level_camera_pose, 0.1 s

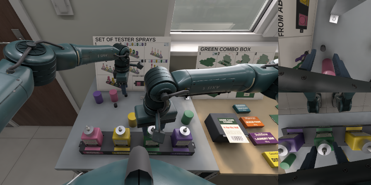R 46 383 205, 0 100 1, -98 0 -18, 43. L -77 445 481, 1 100 -1, -4 -1 -100, 46. Base. Head 0 45. Camera 506, 0 70 71, 100 0 0
R511596301500600501402500482043 L481611370501600499496499400046 B500500500 E500500

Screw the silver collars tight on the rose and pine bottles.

L481614371501600500500500400046
